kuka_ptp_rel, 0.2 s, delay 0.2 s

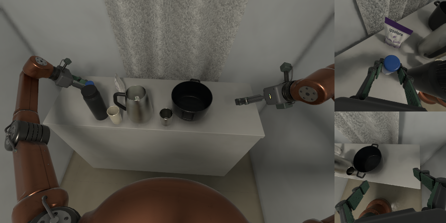R joints 45 83 -19 110 -93 77 16, 563 -317 292, 54 21 -82, 36 -93 0, 138. L joints 57 55 -21 27 -90 85 -82, 733 486 123, 34 -49 -80, -83 -57 0, 46. Torso joints 473. Camera 76 5 847, 58 4 -81, 6 -100 0

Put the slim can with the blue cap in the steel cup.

R: PTP_REL {A1 0.15, A2 -0.13, A3 -0.12, A4 -0.08, A5 -0.08, A6 0.09, A7 0.01}
L: PTP_REL {A1 2.47, A2 1.51, A3 2.14, A4 2.55, A5 -2.66, A6 2.49, A7 5.53}
L: GRIP(37.4)
